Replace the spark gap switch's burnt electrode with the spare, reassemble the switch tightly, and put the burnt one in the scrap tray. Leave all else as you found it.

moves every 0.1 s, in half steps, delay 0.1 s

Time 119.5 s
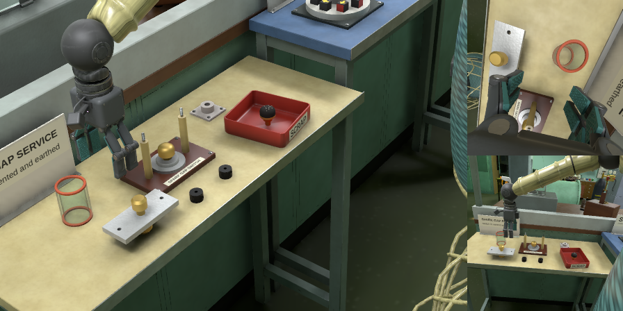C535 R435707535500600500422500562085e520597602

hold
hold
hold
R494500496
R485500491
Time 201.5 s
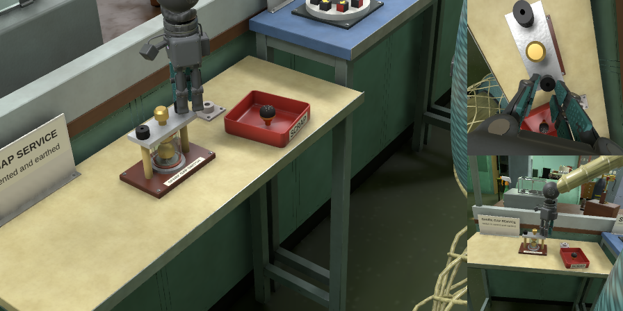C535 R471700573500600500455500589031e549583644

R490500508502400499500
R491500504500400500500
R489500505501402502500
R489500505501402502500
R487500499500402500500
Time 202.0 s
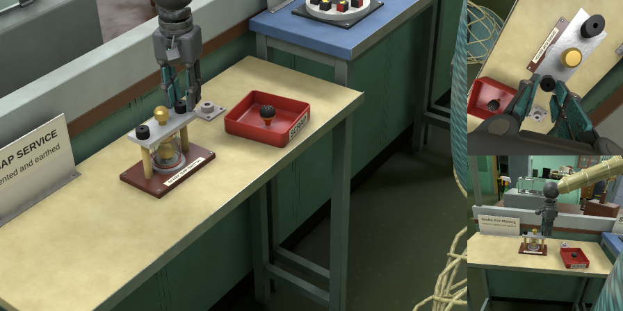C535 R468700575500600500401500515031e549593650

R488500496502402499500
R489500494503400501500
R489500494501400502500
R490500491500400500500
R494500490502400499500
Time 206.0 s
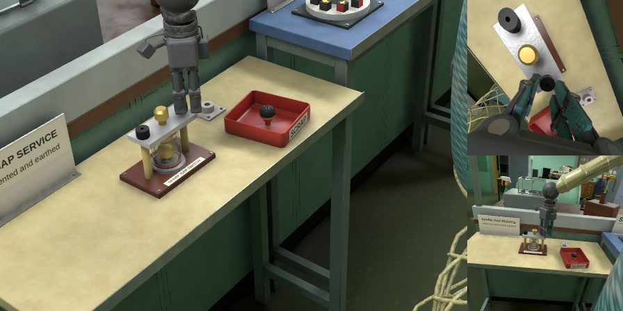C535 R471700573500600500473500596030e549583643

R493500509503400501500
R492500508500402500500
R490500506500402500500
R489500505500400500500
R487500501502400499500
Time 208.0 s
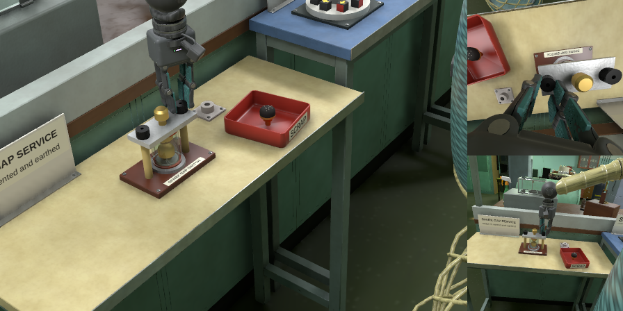C535 R466700575500600500404500472024e549596650

R513498499498598501500
R512498497498598501500
R511498495499598498500
R510498494499600498500
R510498492497600499500
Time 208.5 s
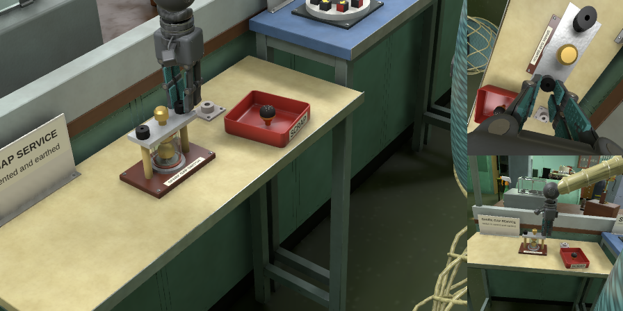C535 R469700574500600500416499554024e549589648

R507498491497600499500
R504498490497600499500e493462468
R502498488497600499500
R499498487497602499500
R497498488498604501500
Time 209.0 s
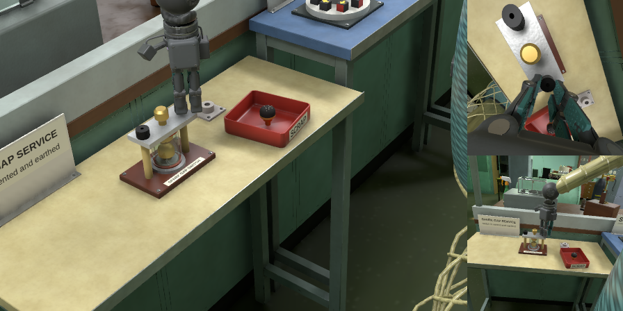C535 R471700571500600500506500600024e547577638

R495498487498606501500
R491498489498610501500
R490498491498610501500
R491498493498592501500e492462449
R495498498500548500500
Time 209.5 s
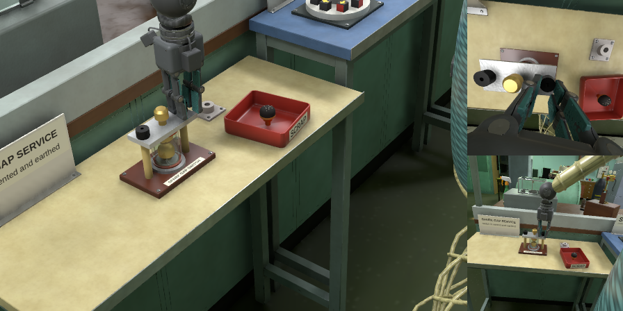C535 R469700568500600500588500547024e544567624

R498498501501514502500
R500498500
hold
R503498501501480502510
R506498504501438502506
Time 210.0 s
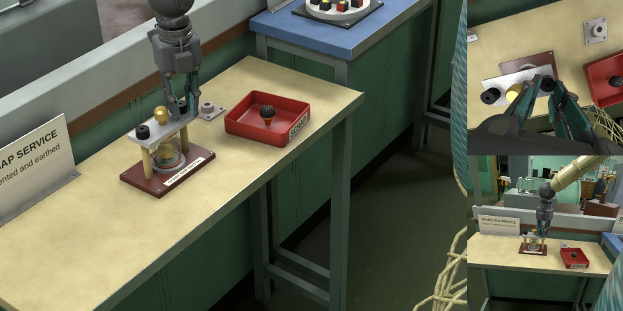C535 R469700568500600500593500537024e544567624

R510500509501404502500
R511500511500392500500
R508500510502392499500
R505500511501394502500
R503500512500396500500
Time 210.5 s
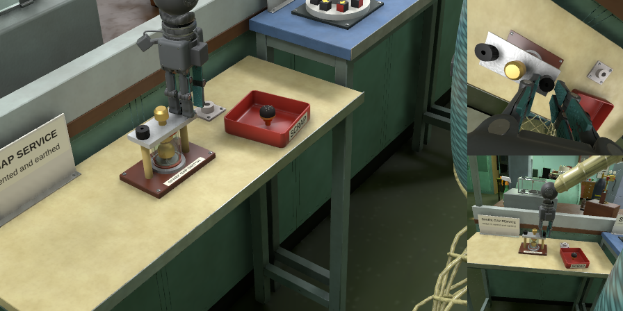C535 R471700570500600500537500593030e547575636

R501502513502400499500
R496502512501402502500
R493500509500400500500
R493498509502400499500
R492500508500402500500
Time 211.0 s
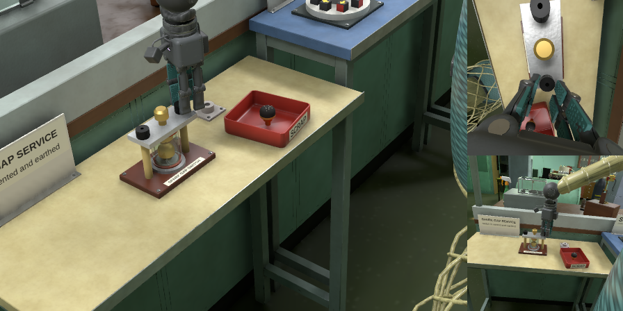C535 R470700574500600500436500577030e549588647

R490500506500402500500
R487500505501400502500
R487500501501400502500
R488500498502400499500
R488502496502402499500
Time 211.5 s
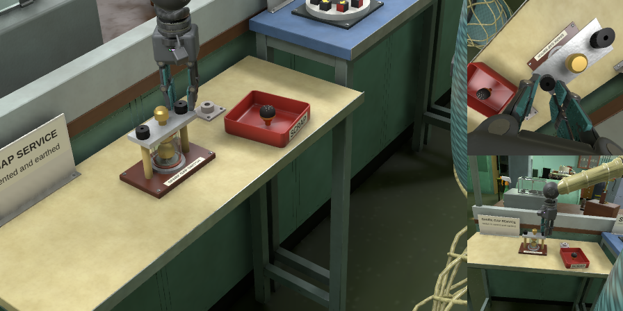C535 R467700575500600500400500492030e549596651

R489500494501402502500
R491500493501400502500
R492500492500400500500
R494500490502398499500
R495500487503406501470
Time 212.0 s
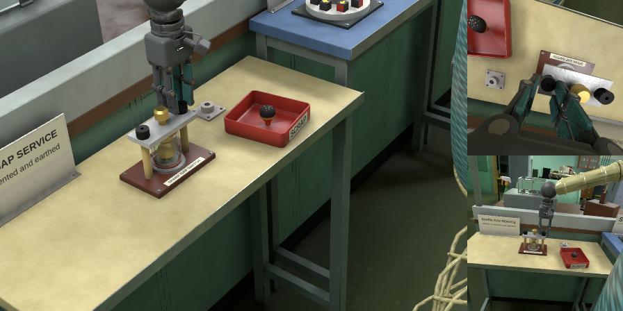C535 R465700574500600500441500419030e547602651

R498500496500476500500
R503500507498558501500
R507500512500596500500
R509498511500602500500
R510498509500602500500
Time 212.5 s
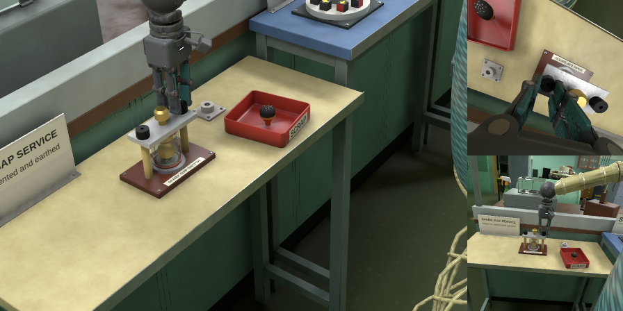C535 R465700574500600500433500426024e548600651

R511498506500602500500
R512498504498602501500
R513498501498600501500
R513498499498600501500
R512498497498600501500
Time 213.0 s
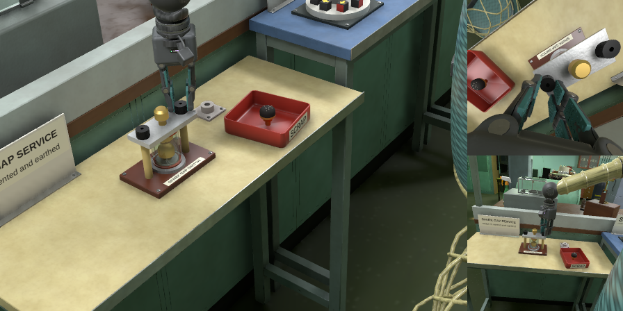C535 R468700575500600500400500504024e549594650

R511498495498598501500
R510498494497598499500
R510498492499600498500
R506498489499600498500
R504498488497598499500e496460469
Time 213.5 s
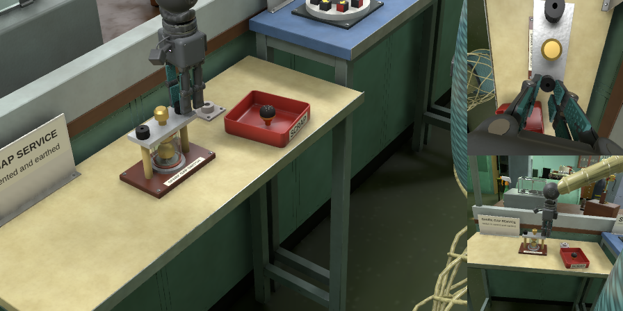C535 R470700573499600500446499584024e549586645

R502498488497600499500e494460466
R499498487497602499500
R497498488498606501500
R495498487498608501500
R492498490498608501500
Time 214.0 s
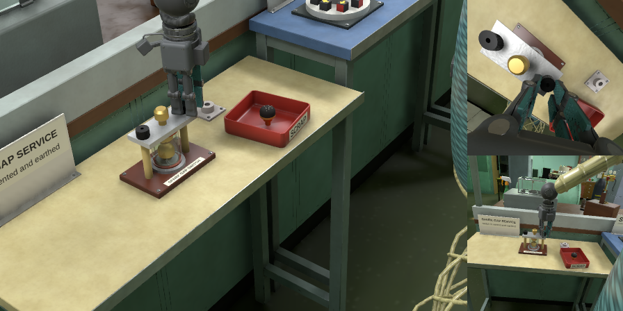C535 R471700570500600500539500592024e546575635

R490498491498608501500
R491498495498584501500
R495498498499540503500
R500498500501510502500
R500498500
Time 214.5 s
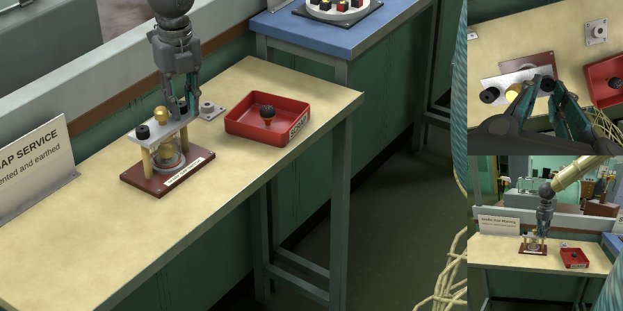C535 R469700568501600500593500536024e544568624

hold
R503498501501476502510
R509498505501430502506
R510498509501400502500
R509498511500392500500e512536551
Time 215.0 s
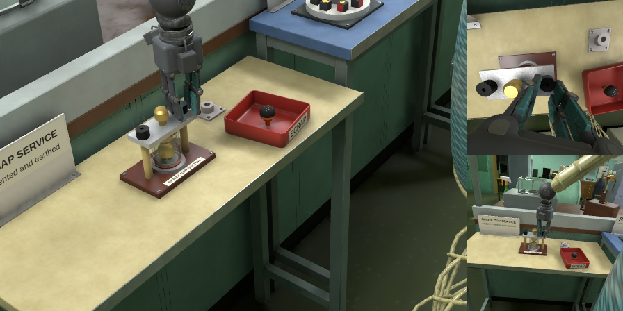C535 R470700569500600500576500565024e546572631

R507498512500392500500
R505500513501394502500
R503502512501396502500
R500500511500398500500
R496500512502402499500
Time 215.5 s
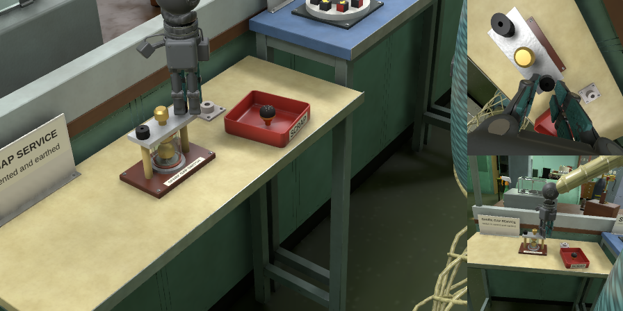C535 R471700572499600500484500599031e549583643

R494500511502402499500
R492500508500400500500
R490500508500400500500
R490502506500400500500
R488500503501402502500
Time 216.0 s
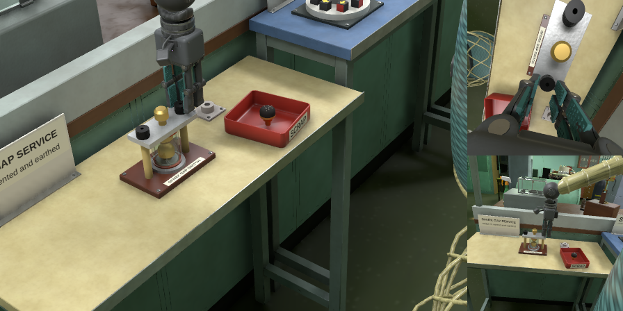C535 R469700575500600500410500544031e549592650

R487500501503402501500
R488500498502400499500
R490502496500400500500
R489500494501402502500
R491500493501402502500
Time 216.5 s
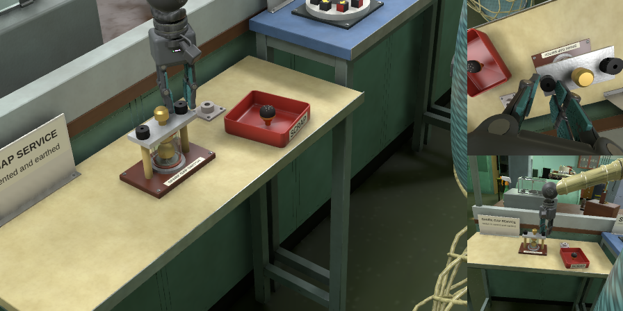C535 R466700575500600500412500452031e548600651

R492498490502400499500
R493500488502398499500
R495500489500416500470
R500500500500492500500
R503500507500566500500
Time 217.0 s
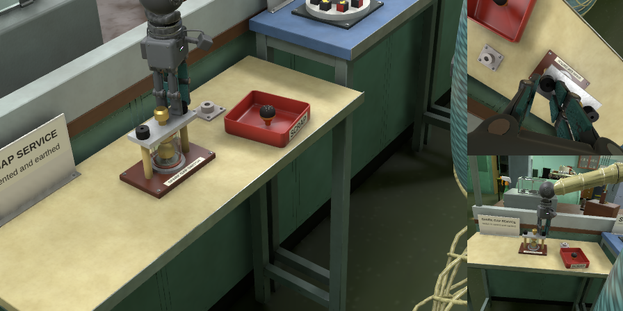C535 R464700572500600500475500403025e547604651

R506500510500596500500
R509500511500602500500
R510498509500602500500
R511498506500602500500
R512498504500604500500
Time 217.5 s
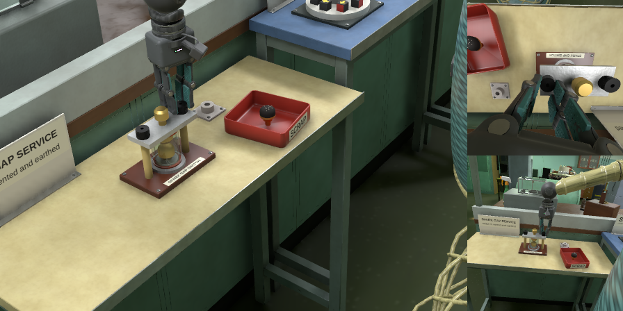C535 R466700574500600500413500450024e548599651

R513498501498604501500
R514498498498604501500
R514498496497604499500
R512498493499604498500
R509498490499602498500
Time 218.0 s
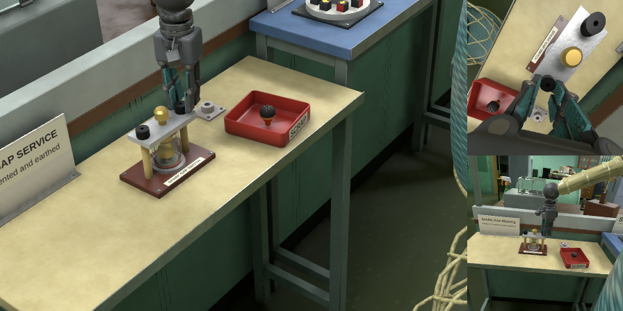C535 R469701575500600500414500551025e549590648

R509498490498606501500
R506498489498606501500
R504498488500602500500
R501496487499606498500
R499496487498608501500
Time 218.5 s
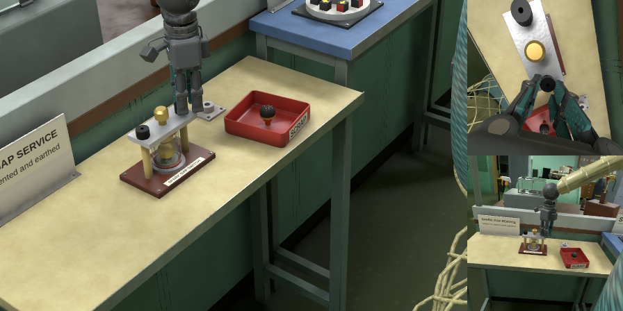C535 R471701572500600500494500600025e548580640

R496498486498610501500
R495498487500610500500
R492498492500582500500
R497498497498542501500
hold
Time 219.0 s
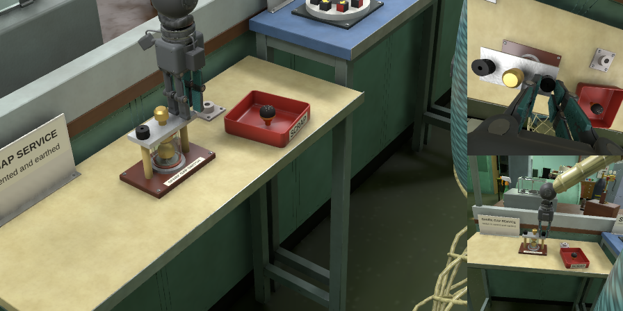C535 R470701569500600500569500572025e545573632

R500496500500504500500
hold
hold
hold
R500496500501502502510
R500496500501502502506
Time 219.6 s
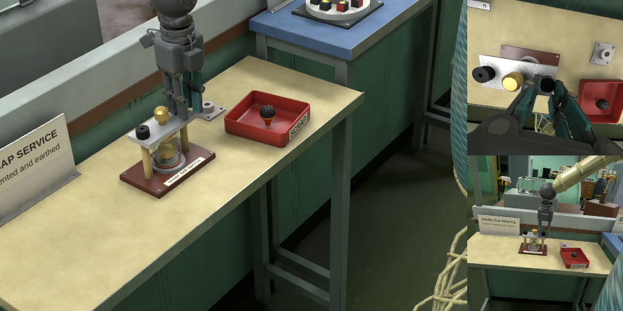C535 R470700569500600500573500568028e546573631

R502498499
hold
hold
hold
hold
R500492500
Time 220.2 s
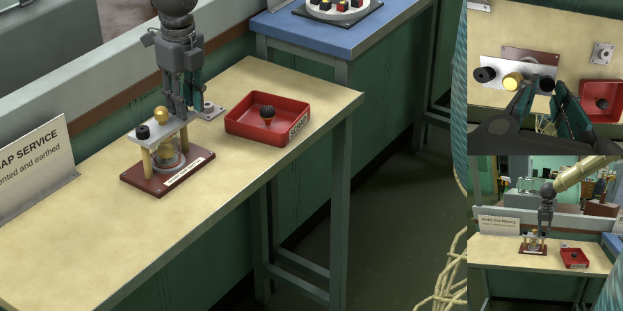C535 R470700569499600500574500568031e546572631

R500482500
R499464498
R498450496500496500500
R490456491500484500500
R479472481500466500505
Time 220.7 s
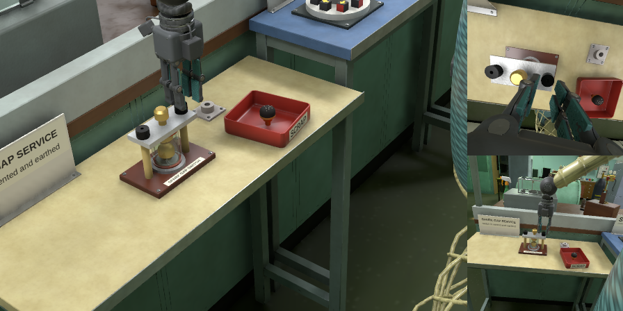C535 R469692568499600500572500570031e549569632

R459488465500440500500
R441498453502418499500
R433500443502404499500
R432502441500400500500
R443516450501412502500
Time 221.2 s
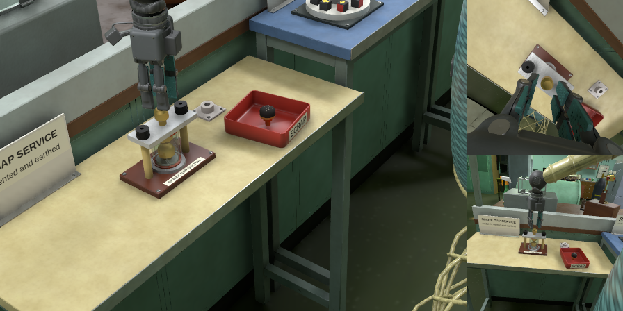C535 R456689556500600500509500600036e537583627

R456530462501432502500
R473542477501458502500
R486548488499480503500
R497534497e491516495
R502518499500498500465
